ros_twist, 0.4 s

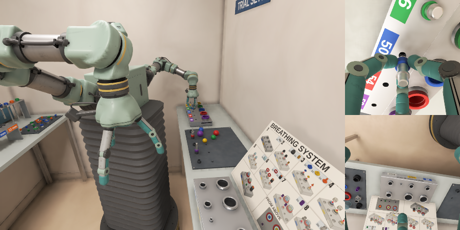R 330 -462 337, 0 0 -100, 0 100 0, 142, tips 0 -82 147, 71 41 147, -71 41 147. L 268 569 71, 0 0 -100, 23 97 0, 16, tips 0 17 146, 14 -8 146, -14 -8 146. Base. Camera 558 -761 583, -31 87 -39, 95 31 -5

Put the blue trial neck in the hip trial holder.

right_twist: {linear: {x: 0.000, y: 0.000, z: 0.000}, angular: {x: 0.00, y: 0.00, z: 0.00}}
right_gripper: {position: 0.142}
right_thumb: {thumb_x: 0.000, thumb_y: 0.000, thumb_z: 0.000}
right_index: {index_x: 0.000, index_y: 0.000, index_z: 0.000}
right_middle: {middle_x: 0.000, middle_y: 0.000, middle_z: 0.000}
left_twist: {linear: {x: 0.002, y: -0.003, z: -0.006}, angular: {x: 0.00, y: 0.00, z: 0.00}}
left_gripper: {position: 0.001}
left_thumb: {thumb_x: 0.000, thumb_y: 0.000, thumb_z: 0.000}
left_index: {index_x: 0.000, index_y: 0.000, index_z: 0.000}
left_middle: {middle_x: 0.000, middle_y: 0.000, middle_z: 0.000}
cmd_vel: {linear: {x: 0.000, y: 0.000}, angular: {z: 0.000}}
